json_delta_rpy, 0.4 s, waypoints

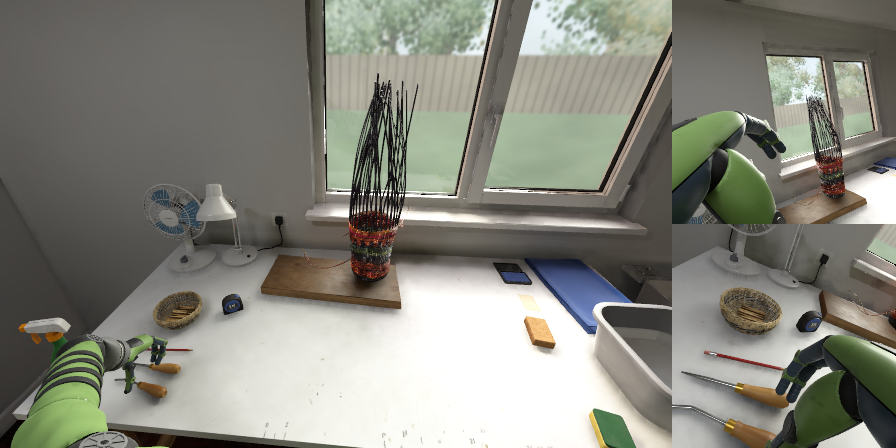R 770 12 97, 12 7 -99, 53 -85 1, 71, tips 15 -7 145, 23 80 144, 6 78 144. L 666 151 559, -15 -72 -68, -42 67 -61, 118, tips 15 27 141, 23 -110 144, 6 -110 144. Head -40 29. Camera 44 -56 840, 67 -56 -49, -64 -77 0

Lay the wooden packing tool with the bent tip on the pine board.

{"right": {"position": {"x": -2.7, "y": -0.7, "z": -22.1}, "rotation": {"roll": 0.3, "pitch": -0.2, "yaw": 0.4}, "grip": 0.46, "thumb": {"thumb_x": 0.2, "thumb_y": 10.4, "thumb_z": 0.3}, "index": {"index_x": 0.0, "index_y": -7.0, "index_z": 0.0}, "middle": {"middle_x": 0.0, "middle_y": -4.8, "middle_z": 0.0}}, "left": {"rotation": {"roll": 0.1, "pitch": 0.0, "yaw": 0.0}}}
